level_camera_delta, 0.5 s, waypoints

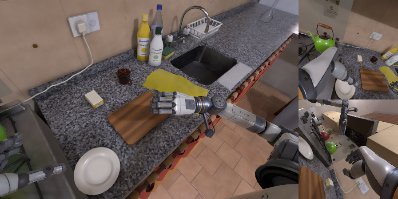R 54 428 307, -87 45 21, -50 -73 -47, 26, tips 14 26 124, 21 67 125, 4 67 125, -12 68 122, -27 70 109. L -195 292 96, 36 60 71, 89 -1 -45, 96, tips 15 12 123, 21 -106 124, 4 -106 125, -13 -107 122, -28 -104 102. Camera 612, 6 77 64, 100 -7 0

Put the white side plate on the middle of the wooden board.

R426604396450522491501t500500500i500500500m500500499r500500500l500500500 L500500500500500500500
